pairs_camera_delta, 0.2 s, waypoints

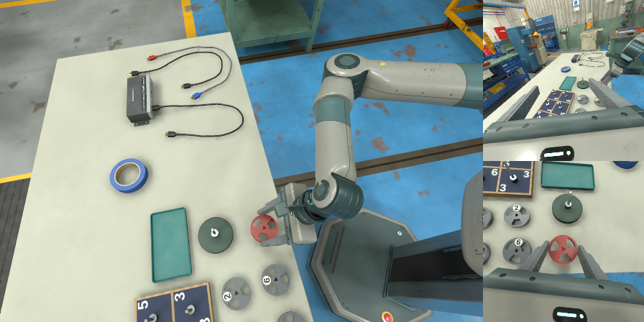R 62 179 649, -44 44 78, -6 -89 46, 74. L 35 403 248, -57 -54 62, 81 -52 28, 128. Camera 710, -3 -46 -89

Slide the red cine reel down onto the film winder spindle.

R: position x=-61 y=-35 z=-78 rotation rx=-0.9 ry=-6.9 rz=-13.2 grip=-16 | L: position x=+0 y=+0 z=+0 rotation rx=+0.0 ry=-0.1 rz=+0.0
